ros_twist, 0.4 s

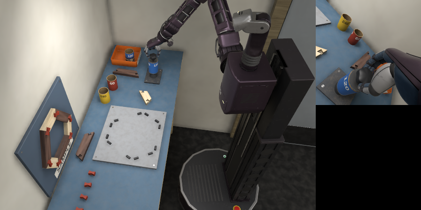R 405 -403 159, 0 0 -100, 100 -7 0, 31, tips 12 17 104, 20 61 105, 5 61 105, -8 34 50, -18 33 45. Base. Camera 434 793 1165, -3 -64 -77, -100 5 0

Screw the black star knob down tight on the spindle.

twist: {linear: {x: 0.000, y: -0.001, z: -0.001}, angular: {x: 0.01, y: 0.01, z: -2.09}}
gripper: {position: 0.016}
thumb: {thumb_x: 0.002, thumb_y: 0.001, thumb_z: -0.001}
index: {index_x: 0.000, index_y: -0.002, index_z: -0.001}
middle: {middle_x: 0.000, middle_y: 0.000, middle_z: 0.000}
ring: {ring_x: -0.001, ring_y: 0.001, ring_z: -0.002}
little: {little_x: -0.001, little_y: 0.003, little_z: -0.003}
cmd_vel: {linear: {x: 0.000, y: 0.000}, angular: {z: 0.000}}
